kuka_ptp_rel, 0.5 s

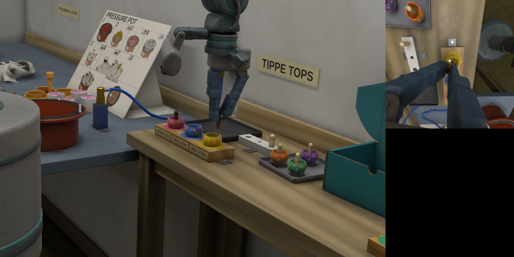R joints 21 39 104 0 36 -74, 538 -196 91, 0 0 -100, -80 60 0, 7. Torso joints 255. Camera -554 -955 442, 77 58 -28, 61 -79 5

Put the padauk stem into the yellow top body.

PTP_REL {A1 -0.13, A2 -0.44, A3 2.13, A4 0.02, A5 -1.69, A6 0.12}
GRIP(0.0)
